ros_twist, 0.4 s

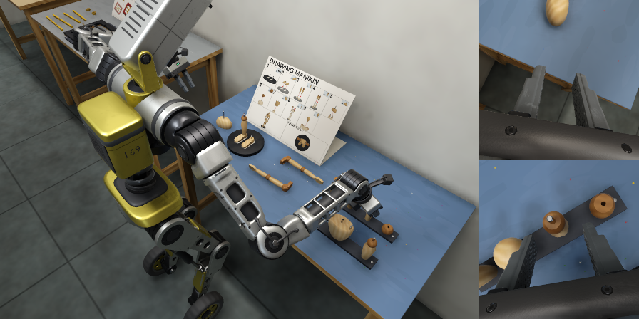R 467 -525 97, 52 -15 -84, -28 -96 0, 52. L 383 352 155, 16 -56 -82, -97 -26 -1, 31. Base. Camera -257 -738 979, 45 53 -72, 75 -66 -1

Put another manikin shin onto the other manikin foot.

right_twist: {linear: {x: 0.043, y: -0.007, z: -0.069}, angular: {x: 0.00, y: 0.00, z: 0.00}}
right_gripper: {position: 0.052}
left_twist: {linear: {x: 0.000, y: 0.000, z: 0.000}, angular: {x: 0.00, y: 0.00, z: 0.00}}
left_gripper: {position: 0.031}
cmd_vel: {linear: {x: 0.000, y: 0.000}, angular: {z: 0.000}}
